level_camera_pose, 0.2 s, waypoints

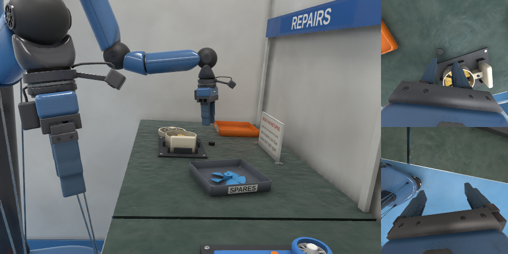R -167 189 425, 17 98 -5, 45 -12 -89, 94. L 81 242 1101, 10 99 -5, -41 0 -91, 38. Base. Camera 335, 2 24 97, 100 -7 0
R458547356517598495545488411094 L520560525510599495459500409038 B500500500

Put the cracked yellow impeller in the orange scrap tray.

L513559523525596488458499409038
